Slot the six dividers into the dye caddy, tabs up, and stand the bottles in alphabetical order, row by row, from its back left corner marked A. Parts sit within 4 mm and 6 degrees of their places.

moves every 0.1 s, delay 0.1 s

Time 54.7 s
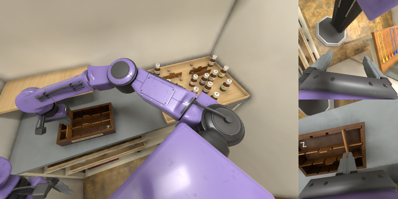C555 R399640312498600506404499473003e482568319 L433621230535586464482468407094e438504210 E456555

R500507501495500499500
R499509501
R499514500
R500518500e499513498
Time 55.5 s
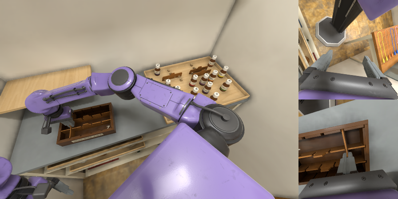C555 R399649312500600499404499473003e481575318 L433622230535586464482468407094e438504211 E456555

hold
hold
hold
R500500500500500500512
hold
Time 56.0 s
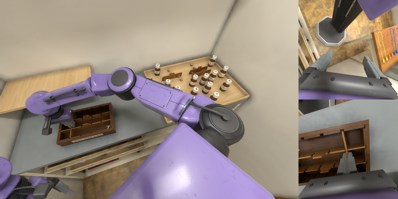C555 R399650312500600500404500473003e481576318 L433622230535586464482468407094e438504211 E456555

hold
hold
R500492500
R500478500
R510469507500499500500
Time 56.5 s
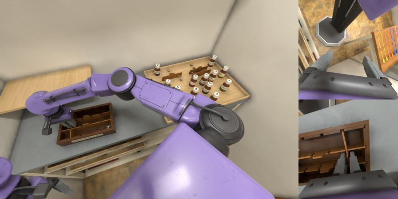C555 R399649312500600500404500473015e481575318 L433622230535586464482468407094e438504211 E456555

R527469518500497500500e526478534
R544475529499494500500
R554483536499490500500
R558489538499485499507e554487545
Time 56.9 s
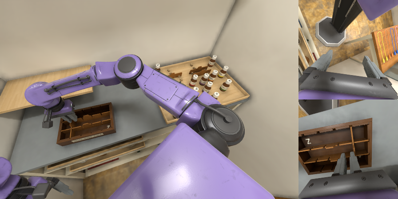C555 R406639317499600500405499470015e488568328 L433622230535586464482468407094e438504211 E456555

R559494538500482499500e556494540
R559496538500479499500e558499535
R559497539500478499500e560502530
R560498539500478499500e559502524
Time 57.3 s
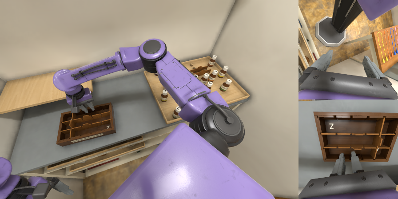C555 R425636330499600500412499452022e507565342 L433622230535586464482468407094e438504211 E456555

R560499539500478499500e559503519
R560500539500477499500e561507515
R560500539500477499500e559507510
R560501539500478499500e558509506
